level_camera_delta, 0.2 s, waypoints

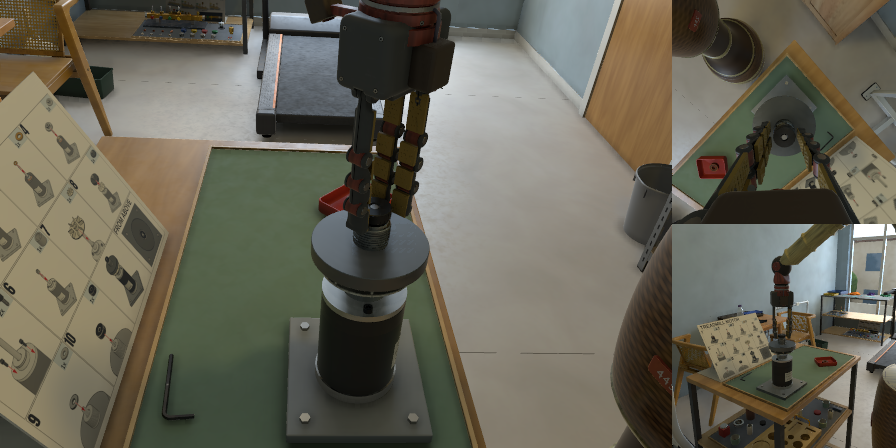R 58 302 472, 0 100 0, -63 0 -77, 41. Base. Camera 568, 4 57 82, 100 -6 0

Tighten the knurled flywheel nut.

R500500500501441500460 B500500500
